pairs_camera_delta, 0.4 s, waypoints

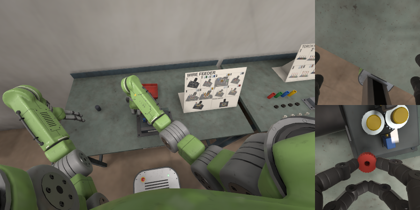R -123 38 801, 0 53 85, -9 84 -53, 19, tips 18 -18 146, 18 17 146, -18 5 145, -18 -4 145. L -472 108 652, 0 53 85, 80 -51 32, 126, tips 18 74 147, 18 -74 147, -18 -74 147, -18 74 147. Base. Head -8 58. Camera 830, 0 -53 -85

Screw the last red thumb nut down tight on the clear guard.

R: position x=+5 y=-10 z=+4 rotation rx=+0.1 ry=+18.1 rz=+29.1 grip=-15 thumb thumb_x=+0 thumb_y=+34 thumb_z=-20 index index_x=+0 index_y=-48 index_z=-36 middle middle_x=+0 middle_y=-42 middle_z=-37 ring ring_x=+0 ring_y=+42 ring_z=-38 | L: position x=+0 y=+0 z=+0 | base forward=+0 left=+0 turn_left=+0.0 | head pan=-0.1 tilt=-0.2
